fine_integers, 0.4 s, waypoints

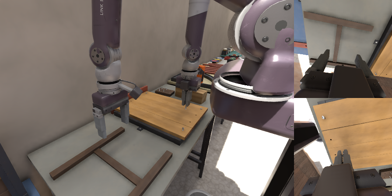R 278 -58 109, -1 -1 -100, 100 1 -1, 8. L 376 285 134, 1 0 -100, -1 -100 0, 84. Base. Camera 59 528 406, 55 -72 -41, -80 -60 -1
27813,-5780,10934,22115,22267,-188,782,37605,28541,13393,31398,-80,101,8359,0,0,0

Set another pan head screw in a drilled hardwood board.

23482,-1470,9208,21992,22419,-186,0,37597,28574,13385,31391,-81,110,8359,0,2,-3
